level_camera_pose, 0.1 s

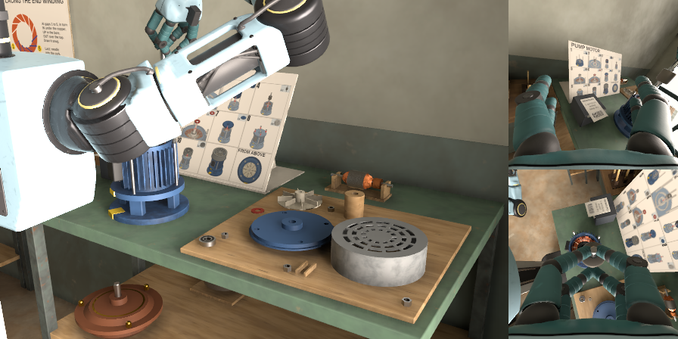R -175 118 1115, -36 84 41, 74 -1 67, 3, tips 18 -9 130, 19 10 130, -19 4 130, -19 -5 130. L -515 208 1336, 93 7 35, 36 -31 -88, 112, tips 19 66 131, 19 -66 131, -19 -66 131, -19 66 131. Base. Camera 472, 0 32 95, 100 1 0
R456530529464584541574499567003t500500500i500500500m500500500r500500500 L371552584593507535536469412112t500500500i500500500m500500500r500500500 B500500500

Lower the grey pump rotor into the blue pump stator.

R448529530458583536565500576000t500526484i499462470m500463468r500536470
